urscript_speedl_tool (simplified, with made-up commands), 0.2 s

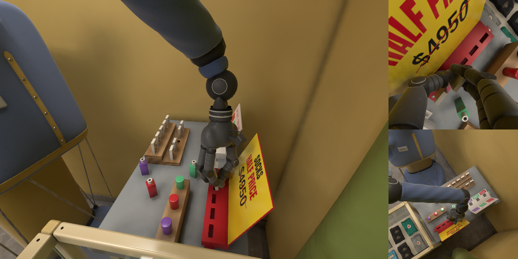R 62 399 352, -1 96 -27, -88 -13 -45, 0, tips 0 -7 174, 15 2 174, -15 14 178. Camera 1308, -1 54 84, 100 2 0

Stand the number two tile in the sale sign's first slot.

speedl(in_tool([0.001, 0.008, 0.003, -0.05, -0.03, -0.03]), a=5)
rq_move(255)
set_thumb([0.000, 0.000, 0.000])
set_index([0.000, 0.000, 0.000])
set_middle([0.000, 0.000, 0.000])
